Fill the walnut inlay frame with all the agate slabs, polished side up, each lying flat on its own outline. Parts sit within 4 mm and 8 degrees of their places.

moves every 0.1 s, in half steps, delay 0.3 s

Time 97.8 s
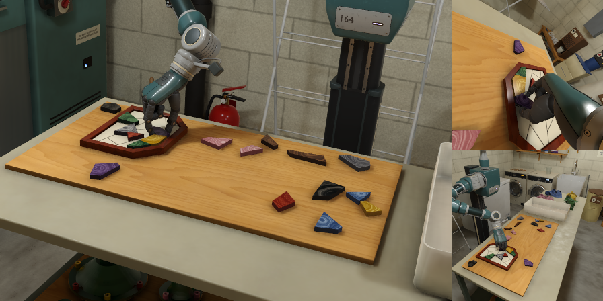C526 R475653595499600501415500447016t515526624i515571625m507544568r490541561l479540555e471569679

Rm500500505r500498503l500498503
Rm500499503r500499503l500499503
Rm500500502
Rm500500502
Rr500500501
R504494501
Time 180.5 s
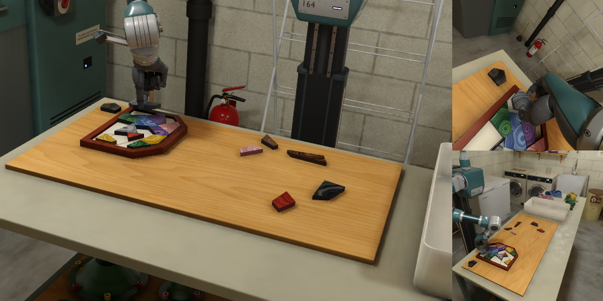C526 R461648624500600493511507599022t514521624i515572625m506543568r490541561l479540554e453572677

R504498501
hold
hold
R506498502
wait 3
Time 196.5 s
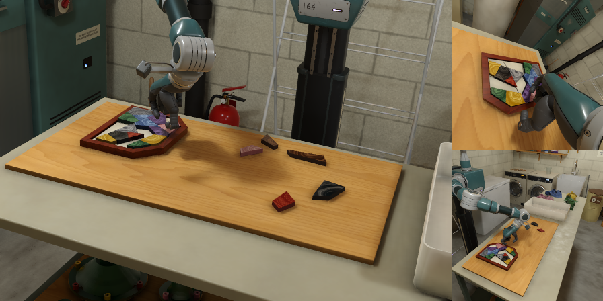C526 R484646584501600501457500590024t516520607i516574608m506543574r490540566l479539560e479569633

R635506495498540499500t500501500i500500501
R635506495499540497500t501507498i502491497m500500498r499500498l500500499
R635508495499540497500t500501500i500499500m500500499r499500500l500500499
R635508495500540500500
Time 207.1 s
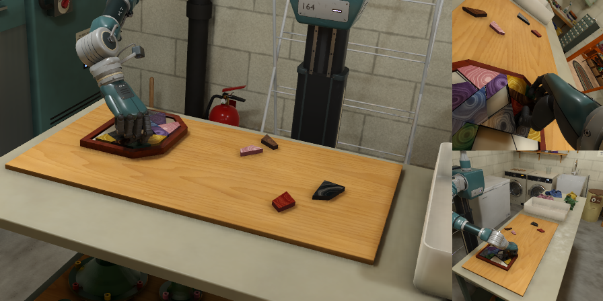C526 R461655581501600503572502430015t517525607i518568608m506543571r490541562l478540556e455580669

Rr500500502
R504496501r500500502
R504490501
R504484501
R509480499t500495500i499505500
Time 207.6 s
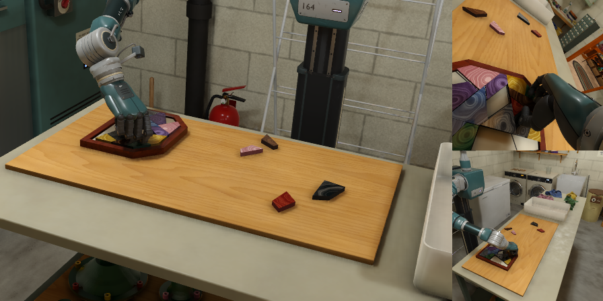C526 R461655581501600503572502430015t517525607i518568608m506543574r490540565l478539560e455580669

R521478494t498491500i498510500
R545480486500498500500
R572486475500496500500t499495500
R596492465498496499500
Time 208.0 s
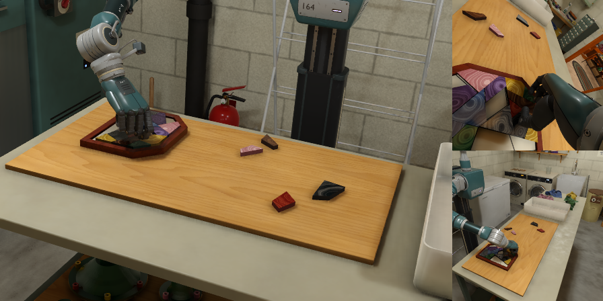C526 R462651580501600503572502430022t516521607i517572608m506543574r490540566l478539560e455578670

R615496458498496499500
R629500455498494499500
R634500452498494499500
R634498452498494499500
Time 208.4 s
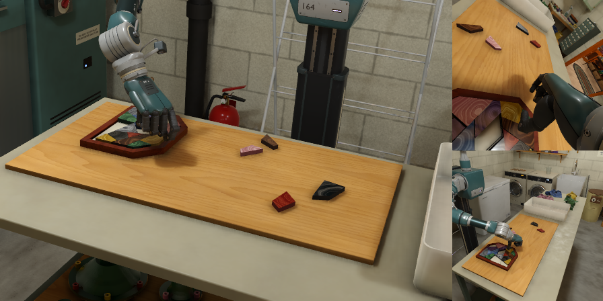C526 R481650573501600503574501432029t515516607i516578608m506543574r490540566l478539560e457577664

R634498452497494501500
R634498452497494501500e554492421
R634498452498494499500e563492418
R633496450498494499500e570498422
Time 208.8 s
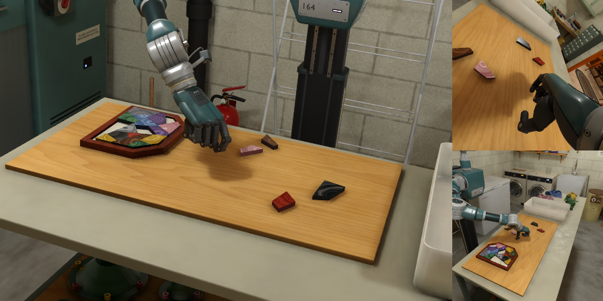C526 R509650562501600502577501436029t516516607i516578608m506543574r490540566l478539560e465576649

R634498452498494499500
R632500453496494501500
R627504454496496501500
R615508458498496499500
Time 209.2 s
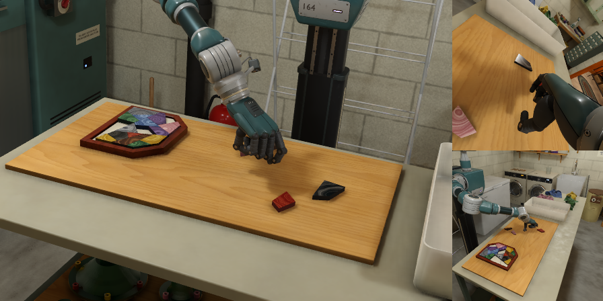C526 R537650551501600502579500439029t516516607i516578608m506543574r490540566l478539560e480575632

R596516467498496499500
R566520478
R540520488
R520516496
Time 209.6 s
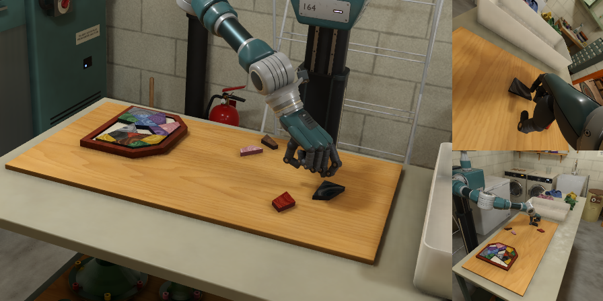C526 R561652542501600501581499442029t516516607i516578608m506543574r490540566l478539560e498578620

R506510500
R502506501500498500500
hold
hold
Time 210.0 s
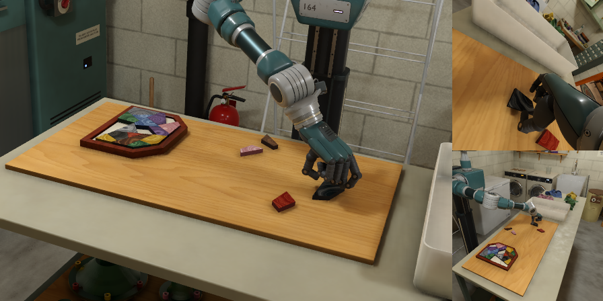C526 R566655540501600500582499442029t516516607i516578608m506543574r490540566l478539560e503580618

hold
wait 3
R499498502
hold
hold
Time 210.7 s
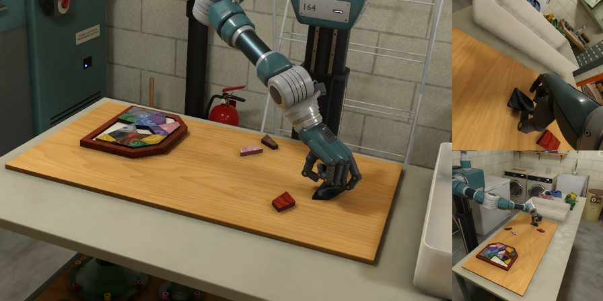C526 R566656540501600500582499443029t516516607i516578608m506543574r490540566l478539560e504581618

hold
R505504504
R506510506
R504516506
R503516503
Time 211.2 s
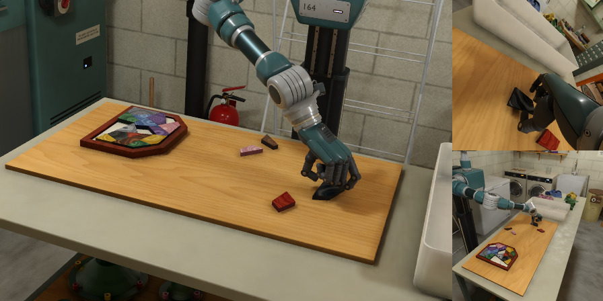C526 R566656540501600500582499443029t516516607i516578608m506543574r490540566l478539560e503581618

R503514503
R503508503
R501504503
hold
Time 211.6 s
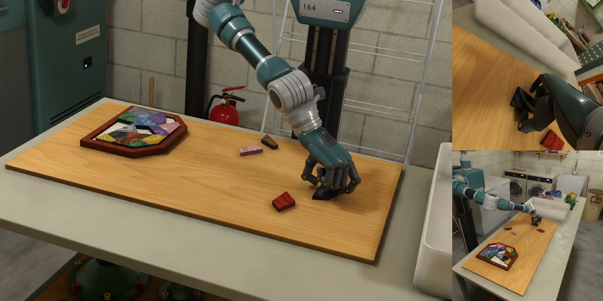C526 R567659541501600500582499443029t516516607i516578608m506543574r490540566l478539560e504583618

Rt501504499i501496499
hold
Rt501506500i501495500
Ri500495500
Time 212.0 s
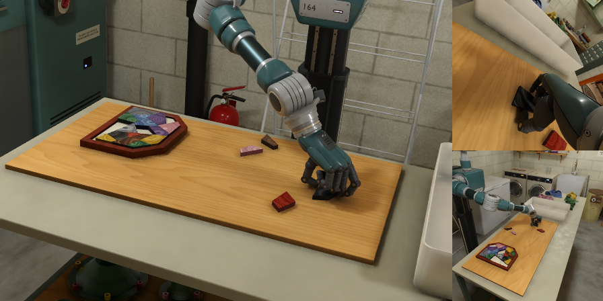C526 R567660541501600500582499443029t516516607i516578608m506543574r490540566l478539560e504584618

Rt500503500i500495500
Rt500498500i500499500
Rt500500499i501498499m500500499r500500499l501500499
Rt500504498i501495498m500500497r500500497l501500497
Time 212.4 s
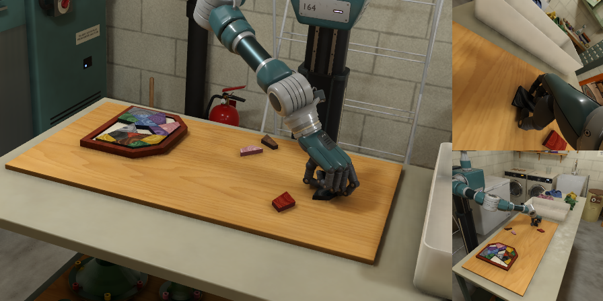C526 R567660541501600500582499443021t516521607i517572608m506543574r490540566l478539560e504583618

Rt500506498i501494498
Rm500500497r500500497
Rt501507498i501493498m500500497r500500497l501500497
Rm500500497
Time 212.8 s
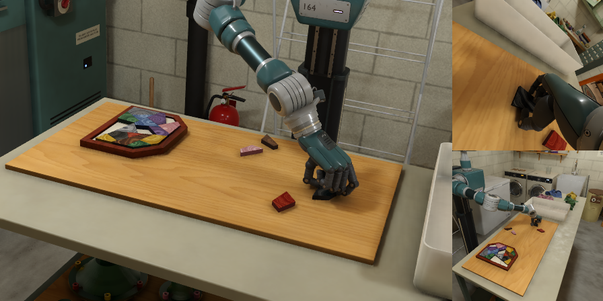C526 R566660541501600500582499443021t516521606i517570607m506544572r490540563l479539558e504583618

Rm500500497r500500497
Rm500500497r500501497l500500498
hold
R502496501m500500497r500501497l500500498
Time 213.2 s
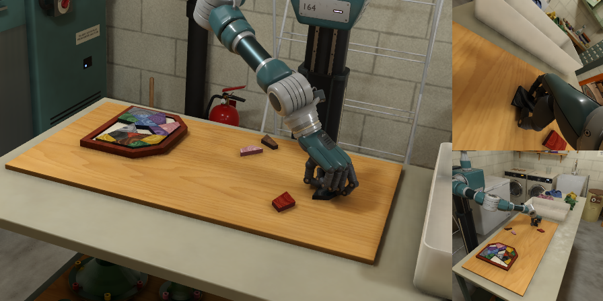C526 R566660541501600500582499443020t517522606i517571607m506544568r490540560l479539555e504583618

R502492501
R502480501
R501468503m500501498r499501499l500501499
R496460505
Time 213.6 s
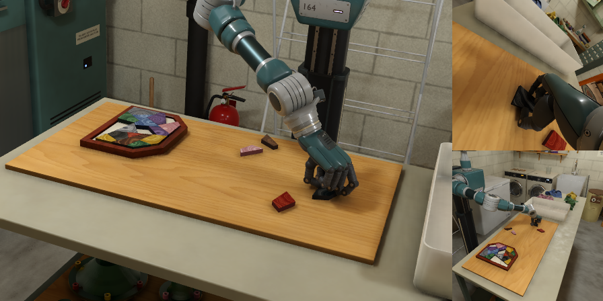C526 R566659541501600500582499443020t517522606i517571607m506544565r490541557l479539553e504583618

R490458509
R473464516t499506498i501492497r500502499l500501499
R453474526
R428486539
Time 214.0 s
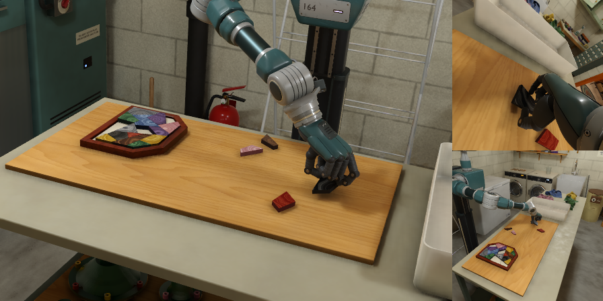C526 R565652542501600500582499443020t517522606i517571608m506545563r490542556l478540552e501578619

R408494549500498500500
R392498557
R384498562500498500500
R382498564502496501500
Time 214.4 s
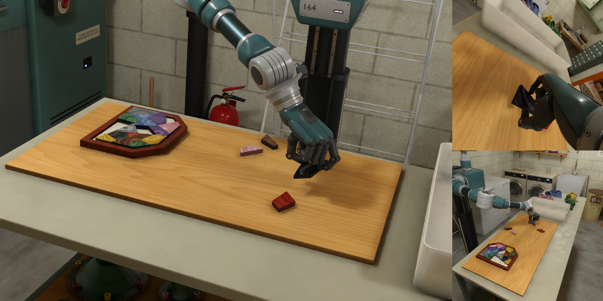C526 R551648549501600500582499443020t517523606i517571608m506545563r490543556l478541551e487574626

R381500566502496501500
R382500564
R380500563502498501500
R380498563502496501500
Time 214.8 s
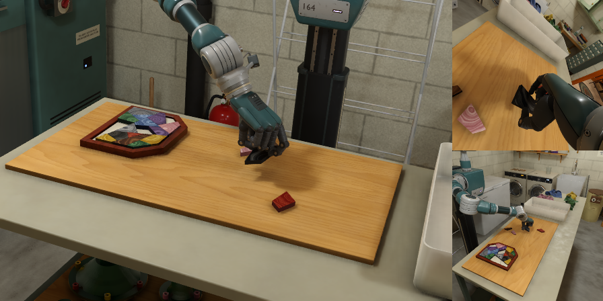C526 R525648562501600499583499445020t516523606i517571608m506545563r490543556l478541551e469574643

R382498564
R379500565500498500500
R379500565500498500500
R380498563502498501500
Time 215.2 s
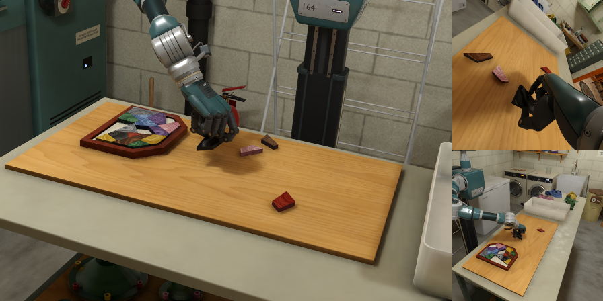C526 R499648575501600499584499446020t516523606i517571608m506545563r490543556l478541551e458576662

R382498562502498501500
R387500559502496501500
R395502555
R411504546
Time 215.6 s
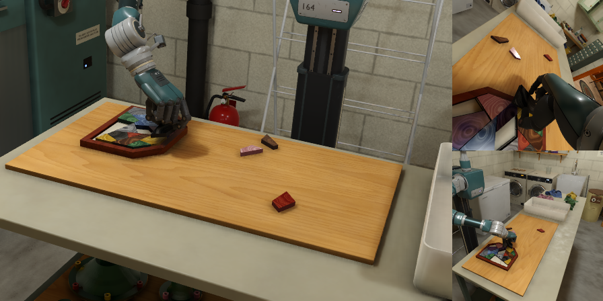C526 R473648589501600499585498448020t516523606i517571608m506545563r490543556l478541551e453577677

R432508538
R456510525
R476512515
R489510507499498502500
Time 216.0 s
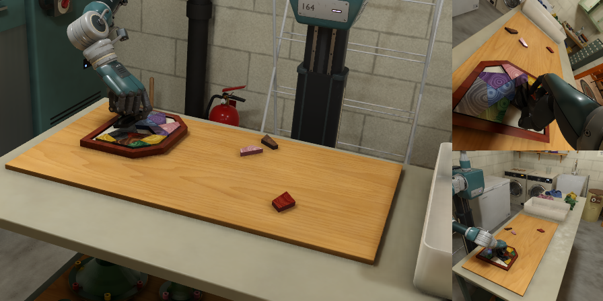C526 R453650599501600500586499449020t516523606i517571608m506545563r490543556l478541551e452578683

hold
R502502501
R504500501
hold
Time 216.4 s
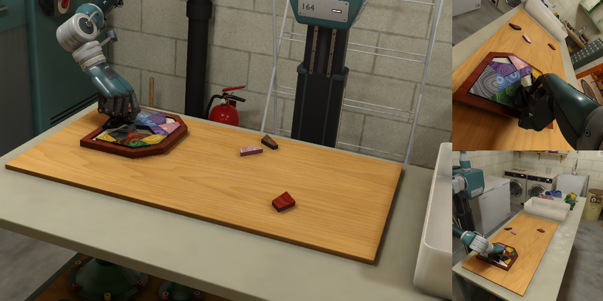C526 R449652601501600499586499450020t516523606i517571608m506545563r490543556l478541551e452579683

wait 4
R504496501
hold
R504498501
hold
hold
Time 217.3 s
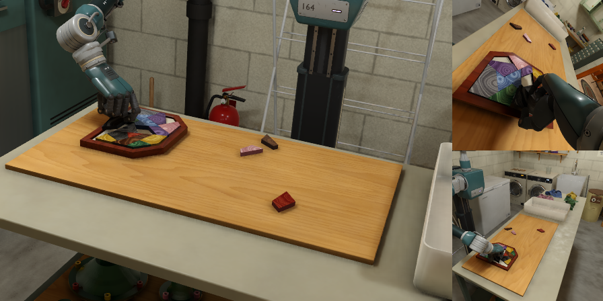C526 R449652601501600499586499450020t516523606i517571608m506545563r490543556l478541551e452579683

R502498501490498505500
R502498501479496512500
R501498503475496513500e495494534
R502500501477496511500
R503502499484498509500
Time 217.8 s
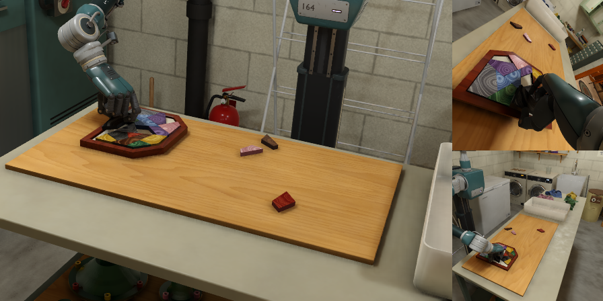C526 R449652600497600492587499451020t516523606i517571608m506545563r490543556l478541551e451579687

R503506499492498506500
R503504499
R502504501
R503504503
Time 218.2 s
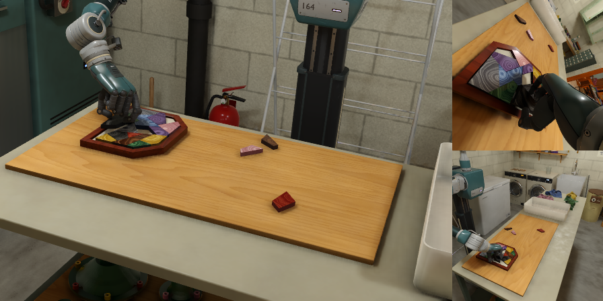C526 R448653600490598480588499453020t516523606i517571608m506545563r490543556l478541551e451578691

R505506504
R505506504
Rt500504499i501494498l500501500
Rt500501500i500498500l500501500
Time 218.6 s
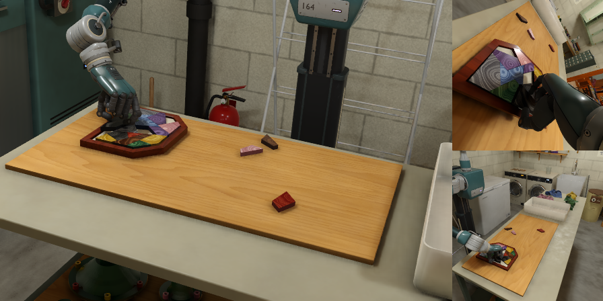C526 R448654600491598480588499453020t516523606i517571608m506545563r490543556l478541551e451578691

R502498501t500499500i500501500l500499500
Rt500498500i500502500l500499500
Rt500497500i500503500
Ri500503500m500499504r500498504l500500503
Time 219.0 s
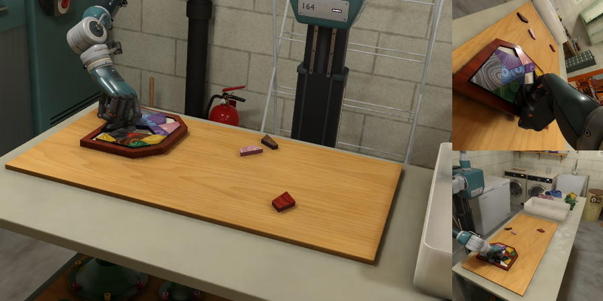C526 R449655600491598480588499453021t516522607i517571608m506545563r490543556l478542551e451579691

Rm500499505l501500503
Rm500499505r500498504
Rl501500502
Ri499501500r500500501
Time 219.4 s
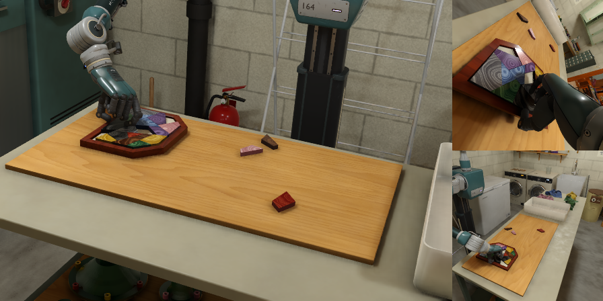C526 R448655600491598480588499453024t516519607i517574608m506544566r490542559l478541553e451579691

Rl500499501
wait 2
R504496501
R504494501
R504488501m500500502r500500502l501500501
R508482503t500502500i500497500m500500506r500499506l501499505
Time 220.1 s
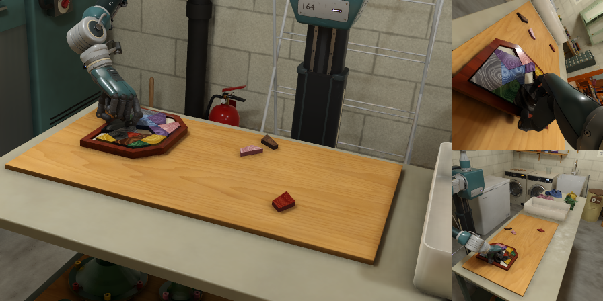C526 R449655600491598480588499453025t517519607i516575608m506543569r490541561l478540555e451579691

R523478501500494500500t500504500i500495500r500499505
R542480499502486501500
R577484496505476504500i500497500
R607490496507468504500
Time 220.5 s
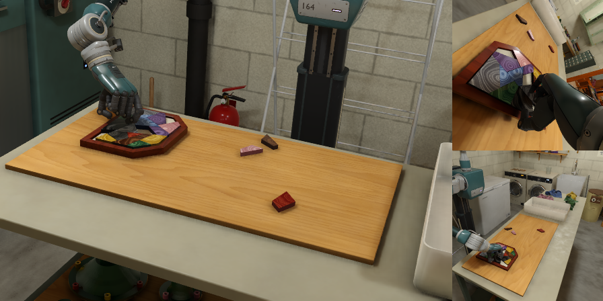C526 R450652600491598480589499454022t517521607i517572608m506543573r490540565l479539559e451577692

R628494496508462503500t500502500i500499500
R639496496510460501500t500502499i500496499m500500499l500500499
R641500495510458501500t501500500i500499500m500501500l500501500e510498432
R641500495511458499500t501500500m500501500
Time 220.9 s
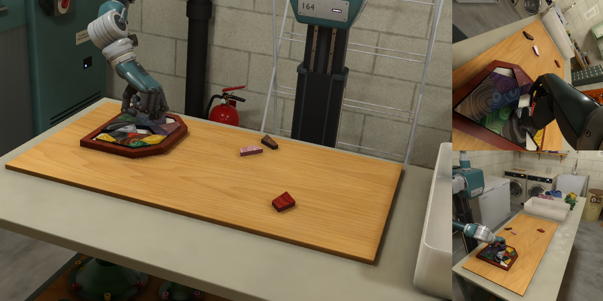C526 R471650599493598482597503475018t516524607i517569608m506543574r490540566l479539560e451577688

R641498495511458499500i500502500m500500501
R640498496513458500500i500501500
R640500496513458500500
R639506496511458497500
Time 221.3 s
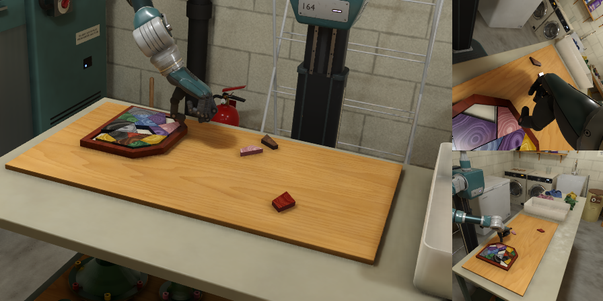C526 R500650598497599489600504506017t517525607i517569608m506544574r490540566l479540560e454577672

R626512496511462497500l500499500
R607518496509468497500
R575520498507478498500
R544520500503488499500
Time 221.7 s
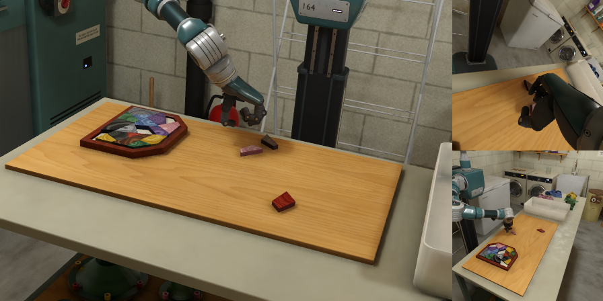C526 R529651597500600497593502536017t517525607i517569607m506544575r490540566l478539560e464580651

R518514502501496498500
R506508502
R502504501
hold
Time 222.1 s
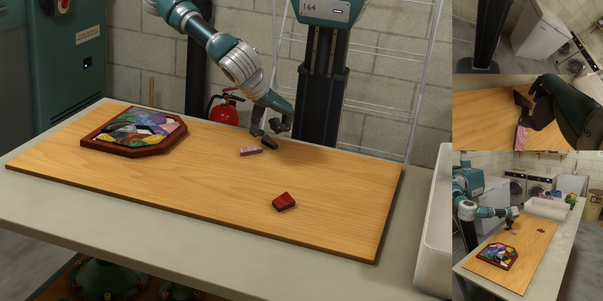C526 R540655597501600500589499546017t517525607i517569608m506544575r490540566l478539560e471583643

hold
hold
R503504503
R503508505500498500500
R503514505
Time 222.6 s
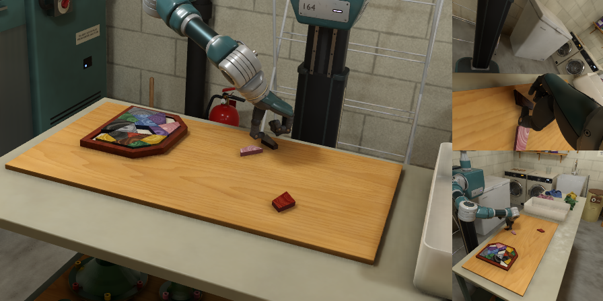C526 R540656597501600500589499546017t517525607i517569608m506544575r490540566l478539560e471584643

R503516503
R502514501
R502508501
hold
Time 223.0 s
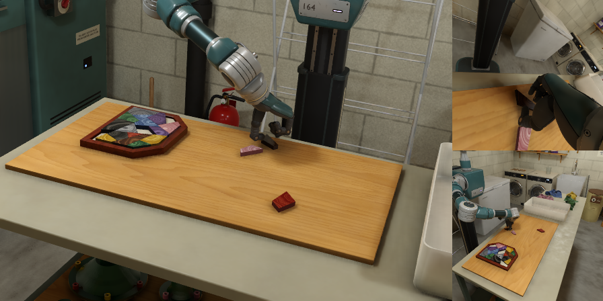C526 R540658597501600501589498546017t517525607i517569608m506544575r490540566l478539560e471585642

hold
Rt500503500i500497500
Rt500505500i500495500
hold
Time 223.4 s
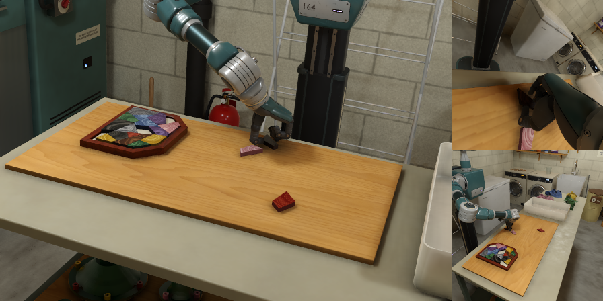C526 R540660597501600501589498546017t517525607i517569608m506544575r490540566l478539560e472586642

R502500501i501495500
Rt500502500i501495500
Rt500499500i500499500
Rt500500499i500498499m500500499l501500499
Rt500503498i500496498m500500497r500500497l501501497
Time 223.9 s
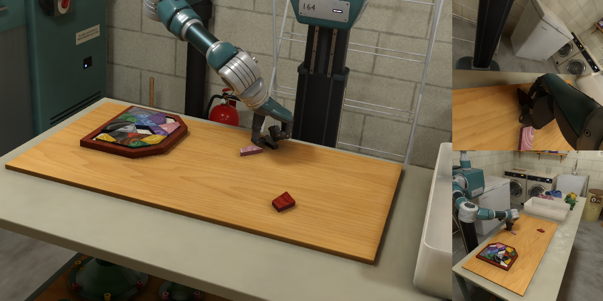C526 R540660597501600500589498546009t517529607i518563608m506543575r490540566l478539560e472586642

Rt500505497i501494497
Rm500500497r500500497
Rt501507498i502492497m500500497r500500497l501500498
Ri501492497m500500497l501500498
Rm500500497r500500497l500500498
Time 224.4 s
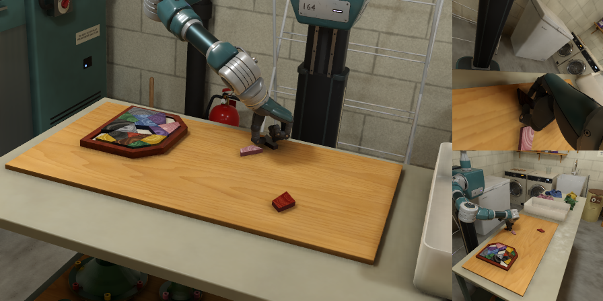C526 R540660597501600500589499546009t518530606i518563607m506544572r490540563l479540557e472586642

Rm500500497r500500497l500500498
R502494501
R502488501m500500497r500501497l500501498
R502474501e496482499
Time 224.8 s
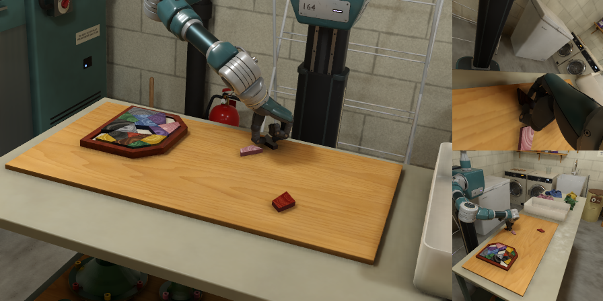C526 R540660597501600500589499546008t518530607i518562608m506544568r490540560l479540554e472586642

R499464502m500500497l500501498
R487458500500504500500
R469460498500510500500i501494497m500501498r499501499l500501499
R439470494500520500500
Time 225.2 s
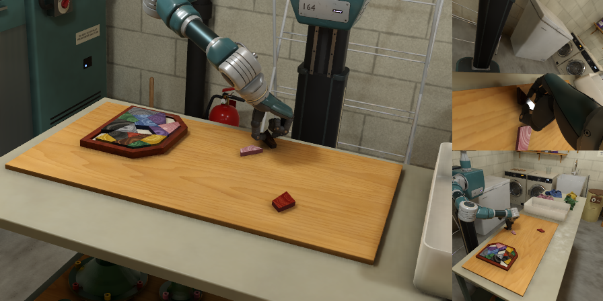C526 R540655597501600500589499546008t518530607i518561608m506544565r490541557l478541552e471583643

R412480492500528500500
R387490490500534500500r500502499
R373496489500538500500
R369500488500540500500
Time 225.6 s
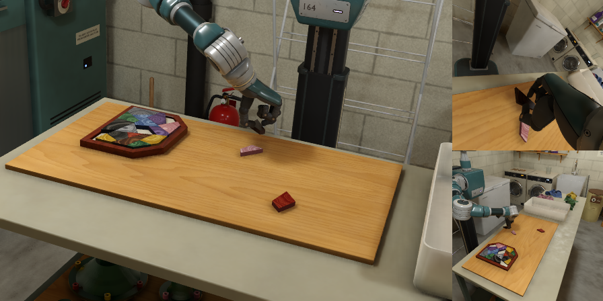C526 R527648596502600500594498534008t518530607i518561608m506545563r490542556l478542551e464579651

R369500488499540502500
R369500488499540502500
R367498487499540502500
R367498487501542503500
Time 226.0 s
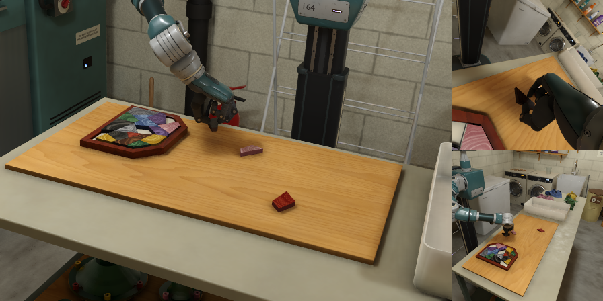C526 R499648593502600500600498506008t518530607i518561608m506545563r490543556l478542551e457578664

R368500490501542503500e495500515
R371502488499540502500e499500502
R375502490499538502500
R391506491499534502500
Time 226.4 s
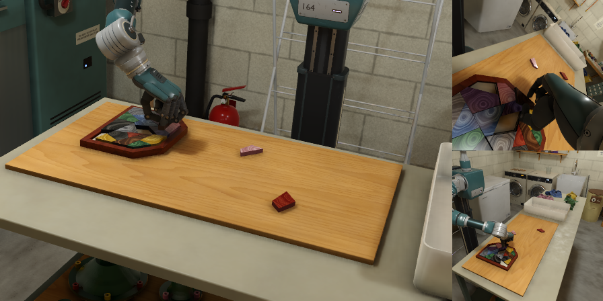C526 R470648591501600500597499476008t518530607i518561608m506545563r490543556l478542551e455578670

R412510492499526502500
R443510494499518502500
R469510498499510502500
R491506501
